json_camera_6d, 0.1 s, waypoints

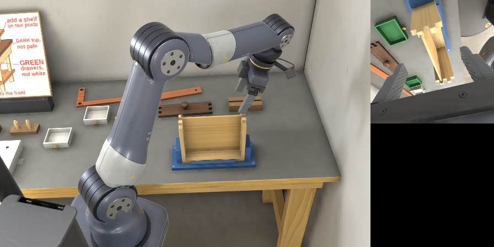R 160 -72 1115, -28 69 67, 0 70 -72, 84. Base. Camera 984, -6 -72 -69
{"arm": {"position": [0.160, -0.072, 1.115], "rotation": [0.959, 0.204, 0.194, -0.003, 0.697, -0.717], "gripper": 0.084}, "base": [0.000, 0.000, 0.000]}

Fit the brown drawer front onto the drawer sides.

{"arm": {"position": [0.151, -0.097, 1.120], "rotation": [0.961, 0.201, 0.190, -0.004, 0.697, -0.717], "gripper": 0.084}, "base": [0.000, -0.001, 0.000]}
